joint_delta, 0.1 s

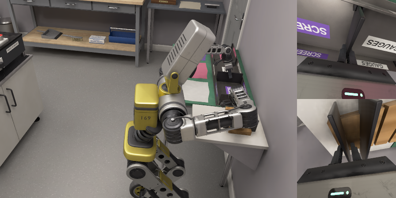R joints 103 -1 -106 85 -96 77 -84, 464 70 59, 34 -5 -94, 13 99 0, 26. L joints 102 66 -114 49 112 -65 -28, 527 583 55, 34 -5 -94, 14 99 0, 6. Torso joints 305. Base. Camera -88 -1051 1002, 2 81 -58, 100 0 4

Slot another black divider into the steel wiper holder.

R500500500500500500500496 L500500500500500499501494 B500500500
